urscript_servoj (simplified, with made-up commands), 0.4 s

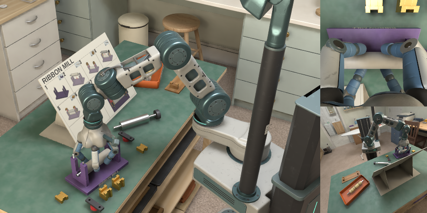R joints -19 -50 27 95 0 58 15, 368 437 56, 0 0 -100, 59 81 0, 47, tips 0 -33 156, 32 0 157, 0 34 157, -34 0 157. Torso joints 509. Base. Camera -579 1028 1090, 59 -55 -59, -67 -74 2
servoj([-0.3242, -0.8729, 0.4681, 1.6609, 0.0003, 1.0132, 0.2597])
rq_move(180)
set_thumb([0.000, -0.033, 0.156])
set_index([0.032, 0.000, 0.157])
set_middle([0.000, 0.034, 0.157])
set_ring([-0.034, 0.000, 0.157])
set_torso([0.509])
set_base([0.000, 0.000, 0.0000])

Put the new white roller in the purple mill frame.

servoj([-0.3268, -0.8703, 0.4555, 1.6544, 0.0010, 1.0312, 0.2598])
rq_move(159)
set_thumb([0.000, -0.041, 0.157])
set_index([0.042, 0.000, 0.157])
set_middle([0.000, 0.042, 0.157])
set_ring([-0.042, 0.000, 0.157])
